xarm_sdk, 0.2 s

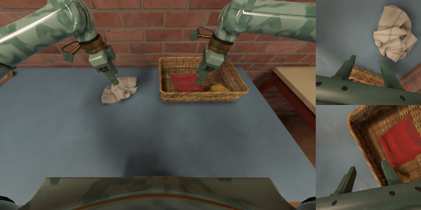R 517 -173 194, 3 17 -99, 97 -23 -1, 60. L 512 182 197, 4 -17 -98, 96 27 -1, 60. Base. Head 0 56. Camera 164 1 497, 56 0 -83, 0 -100 0
right.set_servo_cartesian([516.6, -172.6, 194.3, -179.5, -9.8, 76.4])
right.set_gripper_position(461)
left.set_servo_cartesian([511.8, 181.6, 196.8, -179.7, 10.1, 105.8])
left.set_gripper_position(465)
base.move(0.0, 0.0, 0.0)
head.move(0.1, 56.0)

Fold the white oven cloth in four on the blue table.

right.set_servo_cartesian([516.4, -173.1, 194.3, -179.5, -9.8, 76.4])
left.set_servo_cartesian([511.6, 181.2, 196.9, -179.7, 10.1, 105.8])
base.move(-0.9, 55.5, 0.1)
